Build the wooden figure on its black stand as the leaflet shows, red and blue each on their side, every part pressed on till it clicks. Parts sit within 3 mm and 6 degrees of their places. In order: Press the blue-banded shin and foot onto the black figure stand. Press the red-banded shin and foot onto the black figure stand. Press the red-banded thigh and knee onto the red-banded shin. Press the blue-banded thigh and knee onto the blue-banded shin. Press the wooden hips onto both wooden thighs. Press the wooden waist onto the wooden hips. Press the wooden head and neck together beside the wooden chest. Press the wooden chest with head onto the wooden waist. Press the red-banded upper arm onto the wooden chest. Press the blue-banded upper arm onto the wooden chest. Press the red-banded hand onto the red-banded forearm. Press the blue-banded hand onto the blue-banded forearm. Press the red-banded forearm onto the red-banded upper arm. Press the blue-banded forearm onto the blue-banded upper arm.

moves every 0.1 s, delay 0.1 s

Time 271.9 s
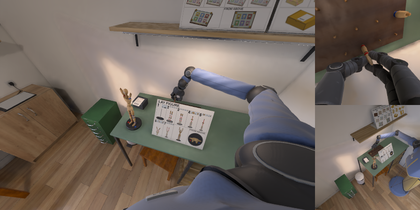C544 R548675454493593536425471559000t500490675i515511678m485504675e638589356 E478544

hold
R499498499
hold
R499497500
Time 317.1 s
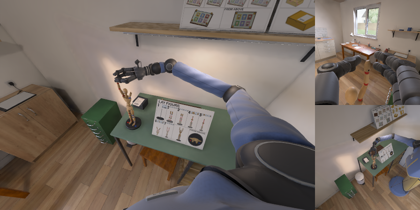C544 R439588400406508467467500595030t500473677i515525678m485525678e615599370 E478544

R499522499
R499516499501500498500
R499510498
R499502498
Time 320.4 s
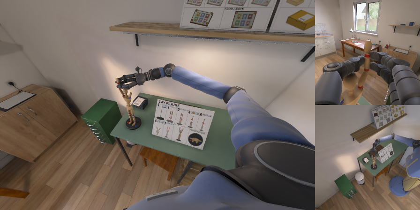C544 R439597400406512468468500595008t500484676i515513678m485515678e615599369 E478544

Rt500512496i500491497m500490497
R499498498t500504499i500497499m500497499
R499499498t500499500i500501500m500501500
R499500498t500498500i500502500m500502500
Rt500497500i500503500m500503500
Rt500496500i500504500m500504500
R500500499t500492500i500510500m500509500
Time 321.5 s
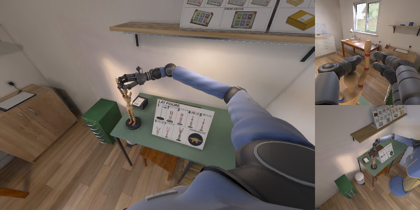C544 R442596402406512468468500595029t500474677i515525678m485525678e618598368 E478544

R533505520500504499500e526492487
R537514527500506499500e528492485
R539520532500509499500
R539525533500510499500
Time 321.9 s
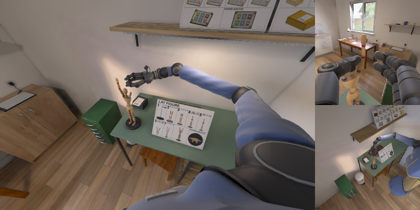C544 R456600412404513475474501597030t500473677i515525678m485525678e629596362 E478544

R538528532500510499500
R538531530500510499500
R537534528501510499500e523502480
R537536525501510499500e521502481
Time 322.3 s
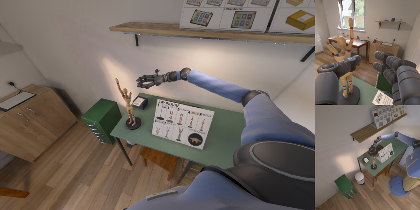C544 R472613425402514489489501599030t500473677i515525678m485525678e638597353 E478544

R537537522500510499500e520503480
R537538521500511499500e519504480
R536540519500511499500e517505481
R536541518500510499500e514508482
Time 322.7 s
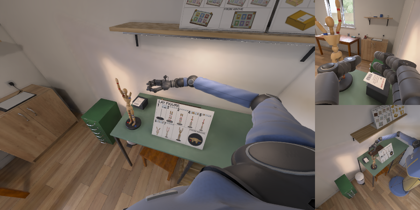C544 R488629436401515503503501600030t500473677i515525678m485525678e646598345 E478544

R536541517501510499500e512508484
R535541516501510499500e511506485
R535541516500510499500
R533540515500510499500
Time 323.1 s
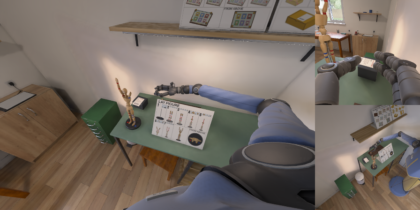C544 R502645443403517515515500599030t500473677i515525678m485525678e650599340 E478544

R527535512500508499500
R520528509500506500500
R512520506500504500500
R506513502
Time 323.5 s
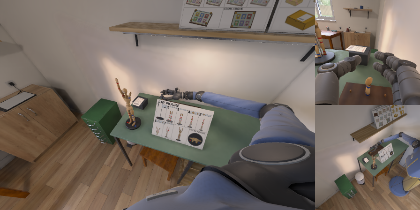C544 R514660449405517526526500597030t500473677i515525678m485525678e652603336 E478544

R502505500
R500500498501501500500
hold
hold
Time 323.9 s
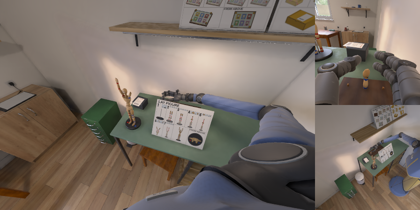C544 R516664449405517528528500596030t500473677i515525678m485525678e652605335 E478544

hold
hold
R499498499
R499497500
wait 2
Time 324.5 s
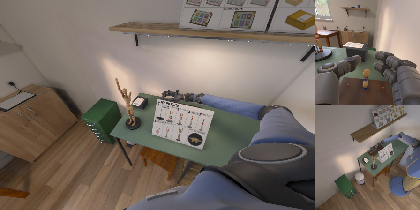C544 R516664450406517528528500596030t500473677i515525678m485525678e651605335 E478544

hold
R499502498
R499506498
R499513498500501499500
R500520498500502499500
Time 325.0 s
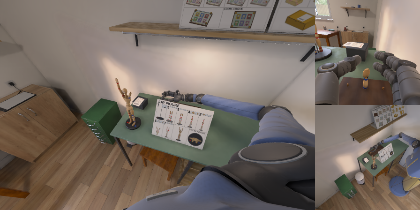C544 R516665450406517528528500596030t500473677i515525678m485525678e651606335 E478544

R499527498499502500500e492513501
R499530497499502500500
R499528498500502500500
R500524498
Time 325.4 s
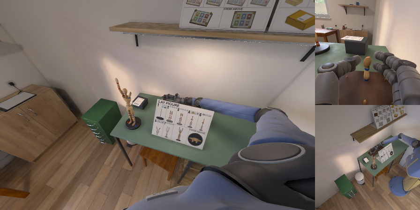C544 R516676449406518530531501595030t500473677i515525678m485525678e649610335 E478544

R499516498500502500500
R499509498
hold
hold
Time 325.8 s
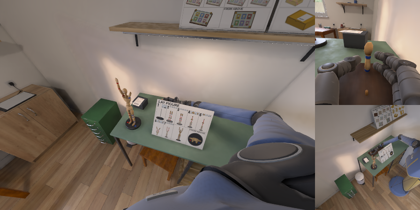C544 R516684449407518532533501594030t500473677i515525678m485525678e646615334 E478544

hold
R500499499t500506500i500495500m500494500
R500500499
Rt500506500i500495500
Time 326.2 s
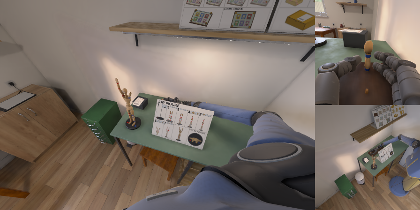C544 R516685449407518532533501594023t500477677i515523678m485522678e646615334 E478544

Rt500506500i500495500m500494500
Rt500506500i500495500m500494500
Rt500506500i500495500m500494500
Rt500506500i500495500m500499500
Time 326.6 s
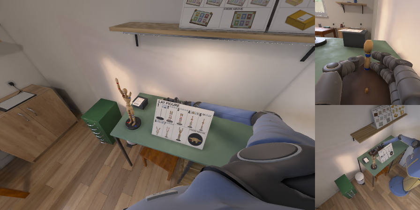C544 R516685449407518532533501594012t500483677i515517678m485517679e646615334 E478544

Rt500500499i500495500
Rt500507497i500495498m500493497
Rt500513494i500491496m500487495
Rt500519491i500488494m500483493
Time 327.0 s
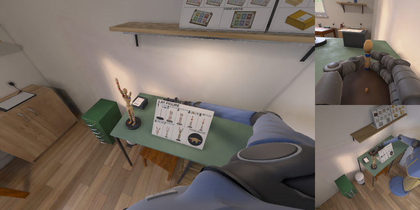C544 R516685449407518532533501594009t500484677i515515678m485516678e646615334 E478544

Rm500485494
R499497499t500517492i500489495
R499493499t500515494i500490496m500486495
R499486498t500514494i500491496m500487495
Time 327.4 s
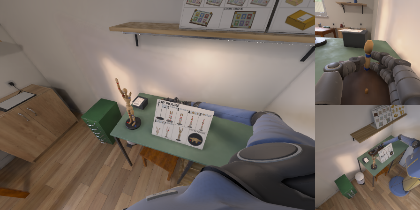C544 R516684449407518532533501594008t500485676i515515678m485516678e647615334 E478544

R499475496500497500500t500513495i500491497
R499465493500494500500m500488496
R497455488501490500500e507475508
R496450484500486500500t500512495i500491497e506471511
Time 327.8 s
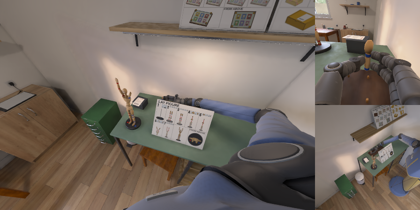C544 R515672447405518525526500597009t500485676i515515678m485516679e650608335 E478544

R494446481500483500500e502472515
R494446480500481500500i500492497e499474516
R492445478500480501500m500489496e495476518
R490447477499480500500
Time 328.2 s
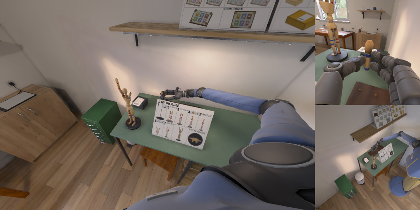C544 R513650438401517501501500600009t500485676i515515678m485516679e651596340 E478544

R486448475500481500500
R481448473500482500500
R476451471500484500500
R472451470500485500500
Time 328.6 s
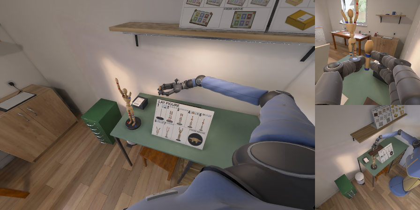C544 R505629427404517478478501597009t500485676i515515678m485516679e648588347 E478544

R469455469500486501500e484487519
R465457468499488501500
R462459467499489500500
R460462466500490500500
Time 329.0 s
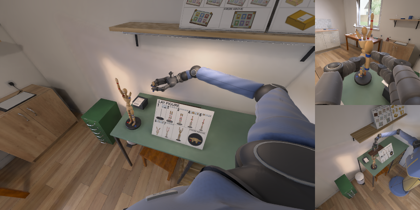C544 R492612414409516462461501592009t500485676i515515678m485516679e642584354 E478544

R458462466500491500500
R458463466500492500500
R458466466500492500500e475499520
R459470467500493501500e476500518
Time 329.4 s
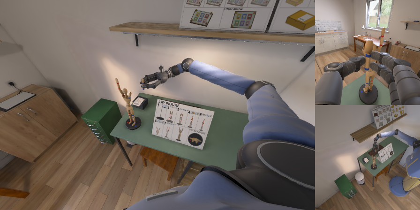C544 R477599403414517452452501588009t500485676i515515678m485516679e636584360 E478544

R462479470500495501500e478503515
R468489475500497500500
R477496482
R486499488
